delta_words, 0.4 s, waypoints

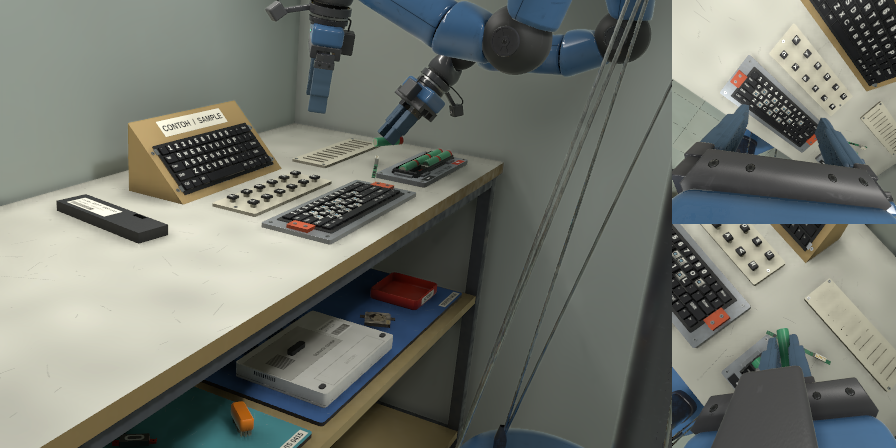R 134 358 1634, -60 79 -13, -47 -21 86, 17. L -17 238 1341, -9 99 8, -6 -9 99, 94. Base. Camera 443, 2 32 95, 100 -7 0

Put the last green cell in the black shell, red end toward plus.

R right 47 down 7 near 17 tipaway 4 ccw 17 close 6 L right 0 B500500500
